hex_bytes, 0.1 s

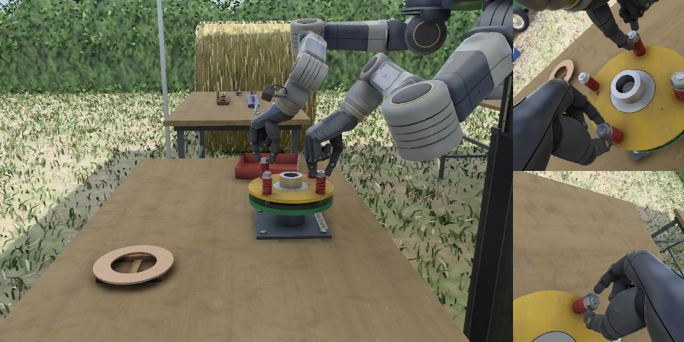R 19 271 1051, 0 100 0, -73 0 69, 14, tips 14 26 124, 15 67 125, 6 43 72, -10 41 63, -22 40 56. L 141 272 935, -1 100 0, 100 1 0, 5, tips 16 -33 124, 16 -61 125, 7 -44 69, -10 -41 62, -21 -40 56. Base. Camera 424, 0 28 96, 100 1 0

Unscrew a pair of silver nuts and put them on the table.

800800800800800800E6680B8407FD7FD7E08018047FE8138017F282180B7F2816800800800800800800FFF7FD81B8077F17E480F800800800800800800800800800800800800
